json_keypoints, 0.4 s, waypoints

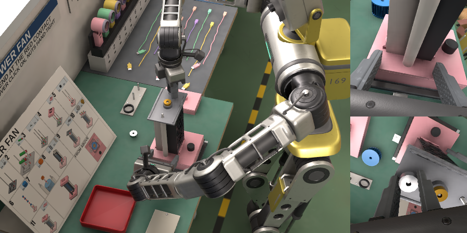R 384 -37 246, 0 0 -100, -27 96 0, 25. L 427 66 60, -35 -84 -41, -93 38 0, 73. Base. Camera 413 1163 1459, -2 -67 -74, -100 7 -4
{"right": {"points": [383.9, -37.5, 365.9, 390.5, -58.7, 245.8, 378.3, -15.9, 245.9]}, "left": {"points": [468.0, 167.1, 109.8, 383.6, 83.6, 60.1, 469.6, 48.3, 60.2]}, "base": [0.0, 0.0, 0.000]}

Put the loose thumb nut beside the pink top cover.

{"right": {"points": [384.7, -37.7, 365.9, 394.0, -41.1, 245.9, 375.6, -33.3, 245.9]}, "left": {"points": [467.5, 167.6, 107.1, 383.2, 84.7, 56.1, 469.2, 49.4, 56.1]}}
